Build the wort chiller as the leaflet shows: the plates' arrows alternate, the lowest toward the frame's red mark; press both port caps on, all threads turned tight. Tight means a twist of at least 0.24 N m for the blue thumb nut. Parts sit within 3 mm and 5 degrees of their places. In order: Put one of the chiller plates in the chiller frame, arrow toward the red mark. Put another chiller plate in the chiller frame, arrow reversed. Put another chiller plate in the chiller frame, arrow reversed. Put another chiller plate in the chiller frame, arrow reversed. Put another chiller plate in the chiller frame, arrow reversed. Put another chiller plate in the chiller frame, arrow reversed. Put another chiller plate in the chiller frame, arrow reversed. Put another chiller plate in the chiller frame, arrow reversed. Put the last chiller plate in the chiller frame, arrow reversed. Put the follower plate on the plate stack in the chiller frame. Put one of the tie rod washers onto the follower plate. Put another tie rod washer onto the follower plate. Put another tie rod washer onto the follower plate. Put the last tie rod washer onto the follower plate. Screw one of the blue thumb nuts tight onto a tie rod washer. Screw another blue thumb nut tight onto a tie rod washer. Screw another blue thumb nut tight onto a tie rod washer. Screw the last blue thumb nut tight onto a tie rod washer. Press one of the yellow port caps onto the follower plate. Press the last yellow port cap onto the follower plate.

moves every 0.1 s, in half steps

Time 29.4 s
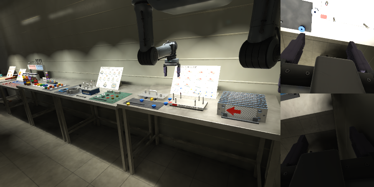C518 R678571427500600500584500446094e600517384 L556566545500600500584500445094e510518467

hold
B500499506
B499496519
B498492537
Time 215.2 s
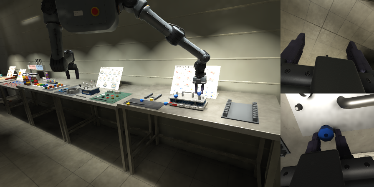C518 R608604544501600499414501551035e555494514 L341566598500600500595500468094e362524511

R472502449
R500504480
R529498525
R538498550
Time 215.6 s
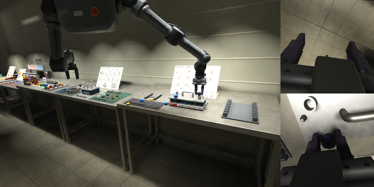C518 R608605543499600500414500550035e555495509 L340566597500600500595500468094e362524511

R538498552
R515496530
R486498498
R461504456
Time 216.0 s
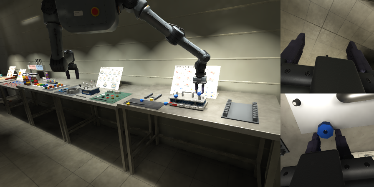C518 R609605547501600500414501551035e556494517 L341566597500600500595500468094e362524511

R459502440
R481502456
R509502493
R532498533
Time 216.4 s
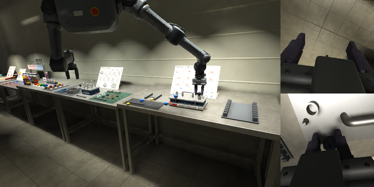C518 R607605541499600500414500550035e555494507 L340566597500600500595500468094e362524511

R540498554
R534496551
R511494527
R481500488
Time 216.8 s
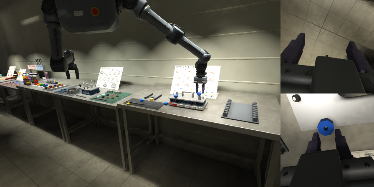C518 R611605549500600500414500551034e557493521 L341566598500600500595500468094e362524511

R456504449e481514400
R463502440e482508407
R484504464
R517502504
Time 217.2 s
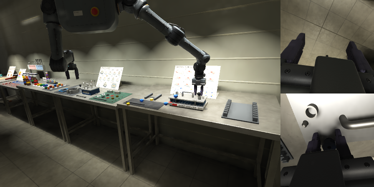C518 R606605540500600500414500551034e554494505 L340566597500600500595500468094e362524511

R536498538
R540498554
R531494545
R502494520
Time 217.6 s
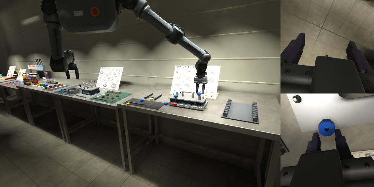C518 R612605549500600500414500551034e557493522 L341566598500600500595500468094e362524511

R471502479
R458506446
R463504442
R490502467
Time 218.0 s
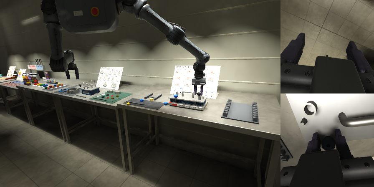C518 R605605539500600499414501551034e555494506 L340566597500600500595500468094e362524511

R519500506
R534498536
R540498556
R535494546
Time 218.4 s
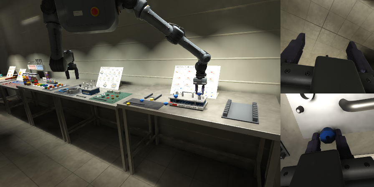C518 R609606545498600499413499550035e557493519 L340566597500600500595500468094e362524511

R512494517
R488500485
R479502474
R486502479
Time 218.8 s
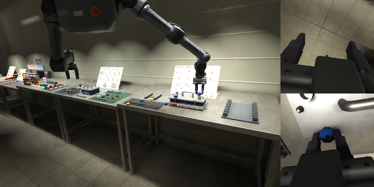C518 R609605545500600499414500551034e557493515 L341566597500600500595500468094e362524511

R495500491
hold
R500500500
R500500500500500500503
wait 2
R500502500500512500500
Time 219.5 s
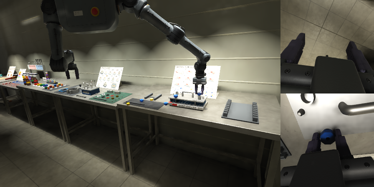C518 R608605544500600500414500552034e556493512 L341566597500600500595500468094e362524511

R500504500500530500465
R500502500500530500500
R500500500500516500500
hold
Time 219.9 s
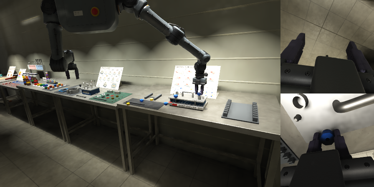C518 R608606544500600500424500565030e556494513 L341566597500600500595500468094e362524511

hold
R502500500500512500500
R502500500500532500500
R502500500500558500500e488512497
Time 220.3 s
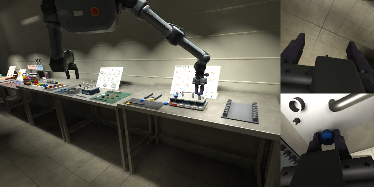C518 R608606544500600500436500577030e555494513 L340566597500600500595500468094e362524511

R502500500500584500500
R502500500502598498500
R502500500502600498500
R502500498500600500500e477522496
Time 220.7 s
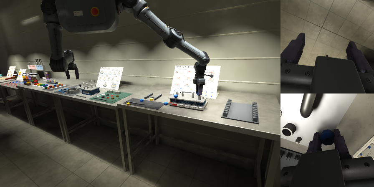C518 R608606544500600500493500600030e552498512 L340566597500600500595500468094e362524511

R502500498500600500500
R502498498500600498500
R502498498500600498500
R502498498500602500500
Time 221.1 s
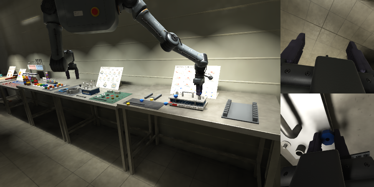C518 R608606545500600500563500577030e547503512 L340566598500600500595500468094e362524511

R502498496500600500500e466526504
R502498496500600498500
R502498496500602498500
R502498496500602498500
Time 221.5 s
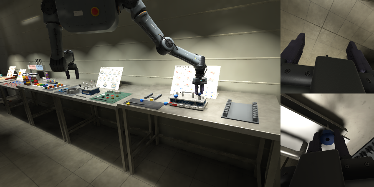C518 R608606545500600500600500504030e540508513 L341566598500600500595500468094e362524511

R502498496500602498500
R502498496500602498500
R500498496500602498500
R500498496500600498500
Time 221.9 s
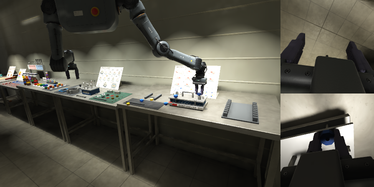C518 R608606545500600500575500434030e533513517 L341566598500600500595500468094e362524511

R500498496500602498500
R500498496500602498500
R500498496500602500500
R500498496500602500500
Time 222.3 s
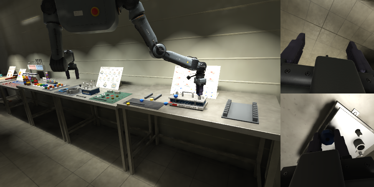C518 R608606545500600500510500401030e528516523 L341566598500600500595500468094e362524511

R500498496500604498500
R498498496500604498500
R498498496500602498500
R500498496502602498500
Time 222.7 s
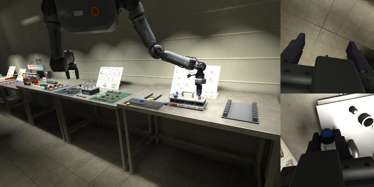C518 R608606545500600500440500420033e526516529 L340566598500600500595500468094e362524511

R502498496500604500500
R501498494498590500500
R500498496498568500500
R500500496498540500500
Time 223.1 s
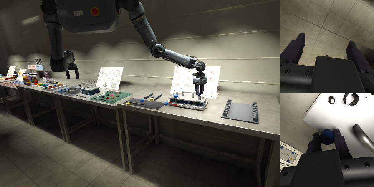C518 R608606544500600500406500467032e528514536 L341566597500600500595500468094e362524511

R500500496500518498500
hold
R498500498498504500500
hold
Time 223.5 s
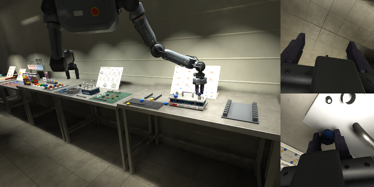C518 R608606544500600500404500471032e528514536 L341566597500600500595500468094e362524511

R498500498498502500510
R498500498500502500509
hold
R500500498
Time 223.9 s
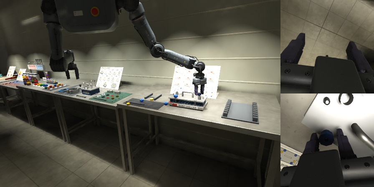C518 R608606544500600500404500471042e528514536 L340566597500600500595500468094e362524511

hold
R502484502500498500500
R498464502500494500500
R488450503500480500500
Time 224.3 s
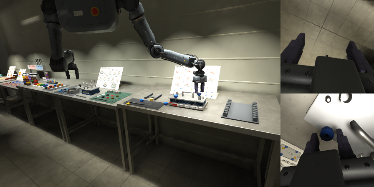C518 R608600544500600500405500468041e526515536 L341566597500600500595500468094e362524511

R474442505500460500500
R459456509502436502500
R447480512502416504500
R441496513500408504500
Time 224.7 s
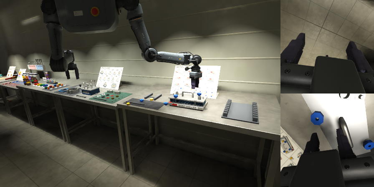C518 R598593546499600501434500425041e515520529 L341566597500600500595500468094e362524511

R439500511500406504500
R439500511502404504500
R439502511502404504500
R441502511500406504500
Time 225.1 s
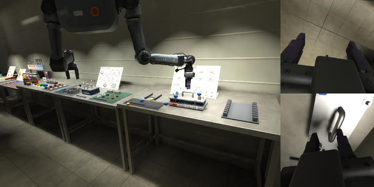C518 R585593549496600500501500400041e503524523 L341566597500600500595500468094e362524511

R441500511498406504500
R441500511498406504500
R441502509498406504500
R443502508496406504500
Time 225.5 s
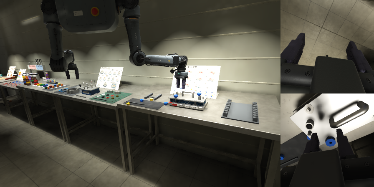C518 R572593551495600495567499426041e494525517 L341566597500600500595500468094e362524511

R443500510496404504500
R443500510496406502500
R443500510496406502500
R445502510496406502500
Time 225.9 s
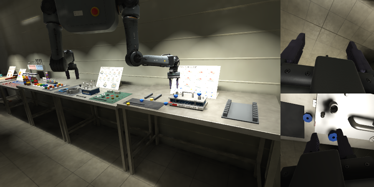C518 R559593553500599489600499490041e488524509 L341566597500600500595500468094e362524511

R445502512498406502500
R445520512498406500500
R445548514496406498500
R451574512496414498500
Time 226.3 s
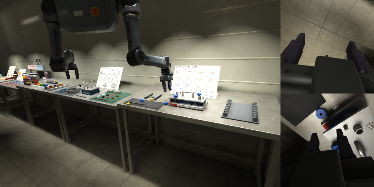C518 R547600556508599489581500559041e493521494 L341566597500600500595500468094e362524511

R455594511498426500500
R466588506500446502500
R482564500500470500500
R494536501502488500500
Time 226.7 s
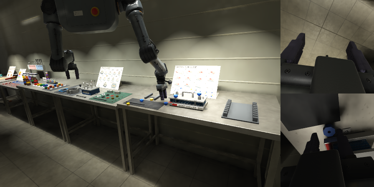C518 R540616556512599491556501583041e512516488 L341566597500600500595500468094e362524511

R500514502502496500500
hold
hold
R502500500
R506500499
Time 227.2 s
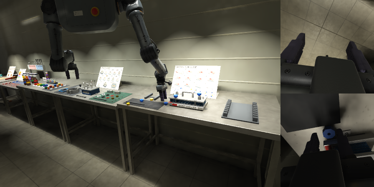C518 R540617557512599492555500584041e513516488 L341566597500600500595500468094e362524511

R510500497500502500500
R513500494
R513500492500502500500
R511504495
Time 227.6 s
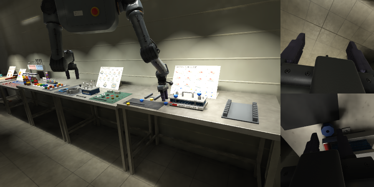C518 R543617556512599492556500583041e513516488 L341566597500600500595500468094e362524511

R508510497
R504524500
R502536500
R502534502
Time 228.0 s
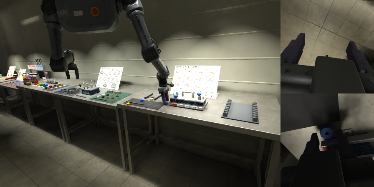C518 R544621555512599492556500583041e515516491 L341566597500600500595500468094e362524511

R500526500
hold
R500504500
hold
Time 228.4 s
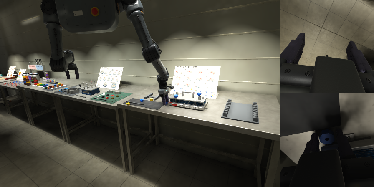C518 R544626555512599492556500583041e516517492 L341566597500600500595500468094e362524511

R500500500500500500460
hold
hold
hold
hold
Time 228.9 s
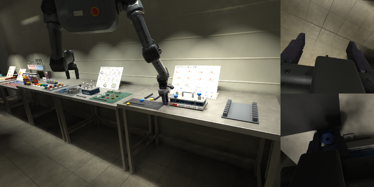C518 R544626555512599492556500583030e516517492 L341566597500600500595500468094e362524511

hold
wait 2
R500486500
R500470500
R500450500
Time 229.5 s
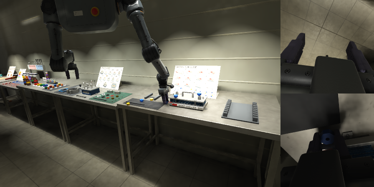C518 R544622555512599492556500583030e515516491 L341566597500600500595500468094e362524511

R500432502500504502500
R510416503500516502500
R525406507500530500500e427522514
R544408511498550498500e412536556
